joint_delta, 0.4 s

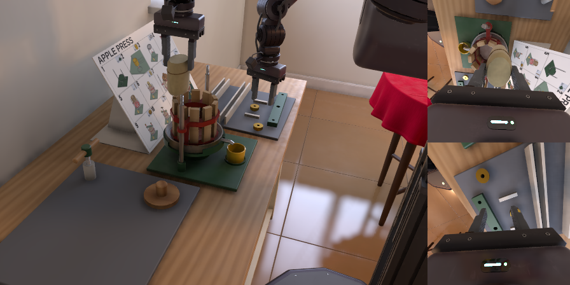R joints 82 60 -122 103 -52 -12 52, 391 -307 84, 0 1 -100, 98 -21 0, 50. L joints 103 2 -114 71 -72 19 75, 537 -9 279, 0 1 -100, 99 10 1, 52. Torso joints 825. Base. Camera 99 827 663, 31 -78 -55, -92 -40 5

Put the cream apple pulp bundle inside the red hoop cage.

R501499500500499500501500 L487483517548506471565496 B500500500
